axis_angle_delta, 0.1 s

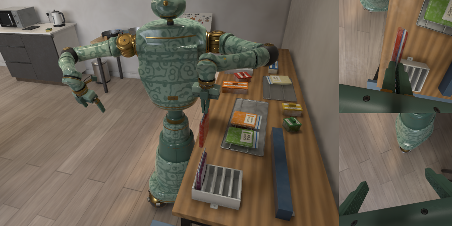R 295 -398 1093, -31 15 -94, 42 91 0, 110. L 418 156 1145, 0 -2 -100, 28 96 -2, 4. Base. Camera 1271 78 1702, -83 -8 -55, -6 100 -6

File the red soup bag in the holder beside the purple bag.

right position: 0.0 0.1 0.0; rotation: -0.98 -0.19 0.01 0.1
left position: 2.2 3.9 0.2; rotation: -0.40 -0.02 0.92 1.0; gripper: 0.0
